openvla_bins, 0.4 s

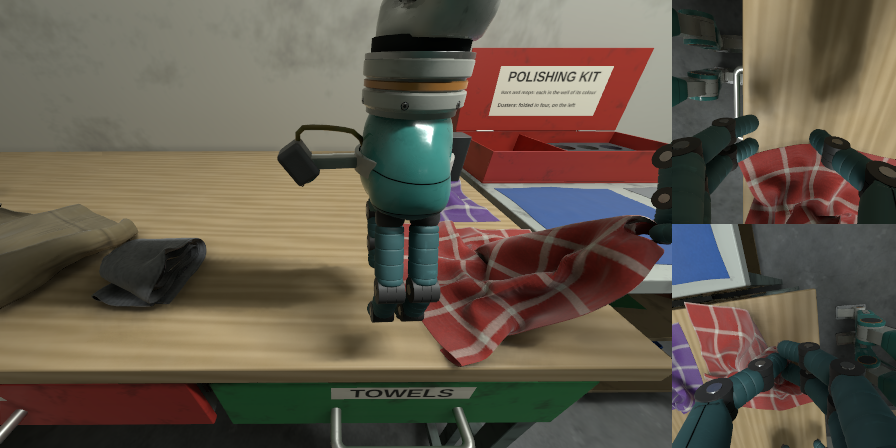R 274 -1 188, -1 77 63, -9 63 -77, 0, tips 0 -6 145, 12 3 146, -12 4 148. L 45 51 231, 0 83 55, -5 -55 83, 44, tips 0 31 146, 12 -30 147, -12 -30 147. Base. Head 0 33. Camera 1054, 0 -84 -54

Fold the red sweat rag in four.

131 112 116 151 116 118 0 128 128 128 128 128 128 128 128 128 126 125 126 127 134 132 90 128 128 128 128 128 128 128 128 128 128 128 128 128 128
